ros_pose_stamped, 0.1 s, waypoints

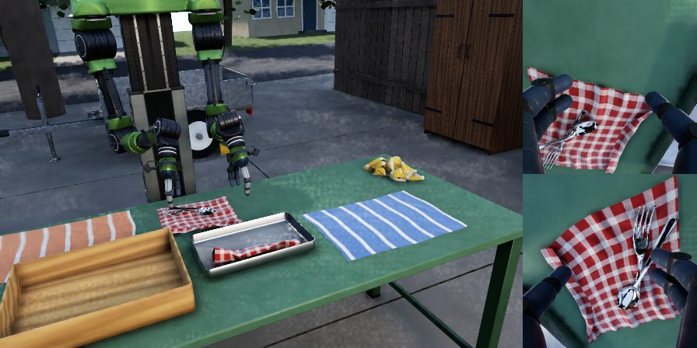R 536 -76 87, 0 0 -100, -95 32 0, 83, tips 0 -50 146, 12 50 147, -12 50 147. L 572 161 94, 0 0 -100, 99 11 0, 76, tips 0 47 146, 12 -46 147, -12 -47 146. Base. Camera 1791 -231 673, -86 33 -39, 38 92 -5
right_pose: {position: {x: 0.5365, y: -0.0758, z: 0.0865}, orientation: {x: -0.583, y: 0.812, z: -0.001, w: 0.001}}
right_gripper: {position: 0.0825}
right_thumb: {thumb_x: 0.0000, thumb_y: -0.0499, thumb_z: 0.1458}
right_index: {index_x: 0.0115, index_y: 0.0497, index_z: 0.1468}
right_middle: {middle_x: -0.0115, middle_y: 0.0498, middle_z: 0.1471}
left_pose: {position: {x: 0.5724, y: 0.1605, z: 0.0936}, orientation: {x: 0.666, y: 0.746, z: 0.000, w: 0.001}}
left_gripper: {position: 0.0764}
left_thumb: {thumb_x: 0.0000, thumb_y: 0.0467, thumb_z: 0.1456}
left_index: {index_x: 0.0115, index_y: -0.0463, index_z: 0.1467}
left_middle: {middle_x: -0.0115, middle_y: -0.0474, middle_z: 0.1465}
base: {forward: 0.0000, left: 0.0000, turn_left: 0.000}

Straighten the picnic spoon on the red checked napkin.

right_pose: {position: {x: 0.5256, y: -0.0497, z: 0.0865}, orientation: {x: -0.518, y: 0.856, z: -0.001, w: 0.000}}
right_gripper: {position: 0.0638}
right_thumb: {thumb_x: 0.0000, thumb_y: -0.0389, thumb_z: 0.1458}
right_index: {index_x: 0.0115, index_y: 0.0387, index_z: 0.1468}
right_middle: {middle_x: -0.0115, middle_y: 0.0388, middle_z: 0.1471}
left_pose: {position: {x: 0.5615, y: 0.1867, z: 0.0986}, orientation: {x: 0.676, y: 0.737, z: -0.002, w: 0.000}}
left_gripper: {position: 0.0562}
left_thumb: {thumb_x: 0.0000, thumb_y: 0.0357, thumb_z: 0.1456}
left_index: {index_x: 0.0115, index_y: -0.0353, index_z: 0.1467}
left_middle: {middle_x: -0.0115, middle_y: -0.0354, middle_z: 0.1465}
base: {forward: -0.0002, left: -0.0001, turn_left: 0.000}
